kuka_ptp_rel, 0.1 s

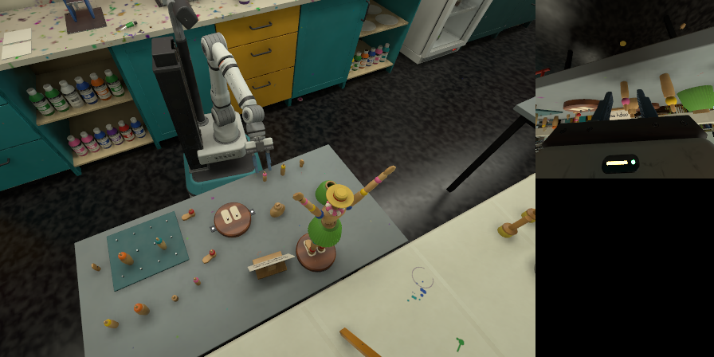R joints 75 -2 114 -25 25 35, 162 -526 764, 1 -71 -70, 100 -1 3, 43. Torso joints 55. Base. Camera 8 -1187 1662, 15 56 -82, 97 -24 1

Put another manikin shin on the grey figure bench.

PTP_REL {A1 -0.84, A2 -1.58, A3 0.48, A4 1.67, A5 2.79, A6 -1.66}
